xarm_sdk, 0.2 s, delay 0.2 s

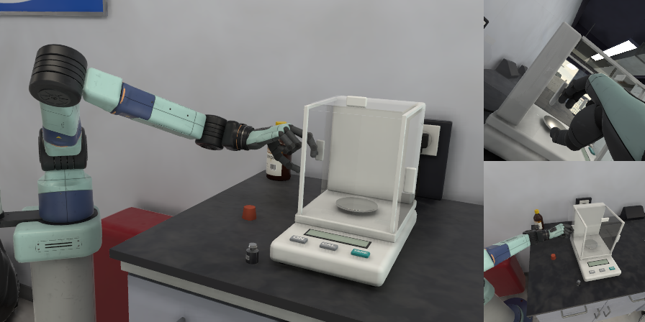R 571 -356 1013, 61 -46 -64, 51 -39 77, 40, tips 15 19 124, 24 75 125, 6 74 125, -10 40 66, -21 39 59. Camera 86 -1393 1289, 29 92 -24, 95 -30 3
arm.set_servo_cartesian([571.2, -356.5, 1012.5, 130.1, 0.0, 52.9])
arm.set_gripper_position(358)
arm.move_thumb(15.2, 18.9, 124.2)
arm.move_index(23.6, 74.8, 125.0)
arm.move_middle(6.0, 73.8, 125.0)
arm.move_ring(-10.1, 40.3, 66.3)
arm.move_little(-21.0, 38.8, 59.3)

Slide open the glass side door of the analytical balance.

arm.set_servo_cartesian([527.6, -350.0, 1006.1, 132.8, 10.7, 60.6])
arm.set_gripper_position(366)
arm.move_thumb(15.3, 18.9, 124.2)
arm.move_index(24.0, 75.3, 125.4)
arm.move_middle(6.0, 74.0, 125.0)
arm.move_ring(-10.1, 40.4, 66.5)
arm.move_little(-20.7, 38.7, 59.3)
